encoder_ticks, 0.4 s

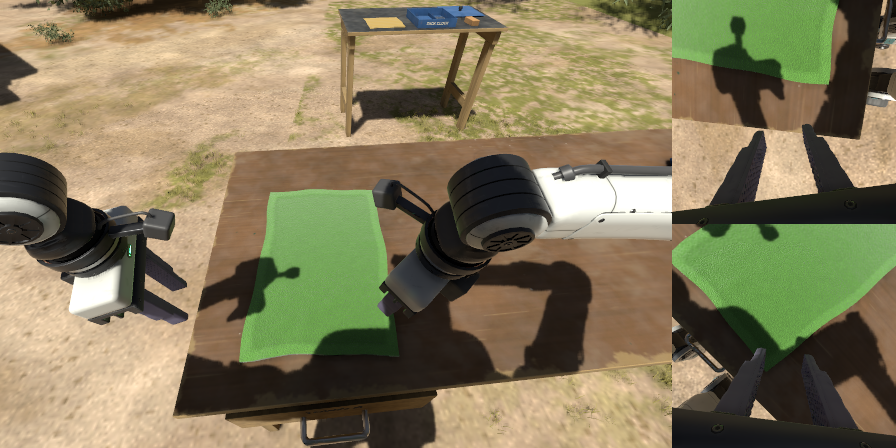R joints 83 40 -87 132 74 -87 47, 360 -97 955, 19 11 -98, 69 -72 5, 46. L joints 60 69 -63 134 77 -90 -9, 356 256 945, 14 -5 -99, -94 -32 -11, 46. Torso joints 400. Base. Head 0 49. Camera 148 0 1366, 66 0 -75, 0 -100 0
2993,2506,1061,3549,2890,1064,2588,46,2733,2836,1335,3578,2920,1024,1941,46,400,0,0,2048,2049,2602

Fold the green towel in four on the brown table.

2984,2491,1004,3535,2875,1088,2421,46,2733,2735,1265,3589,2858,993,1965,46,400,0,0,2048,2049,2602
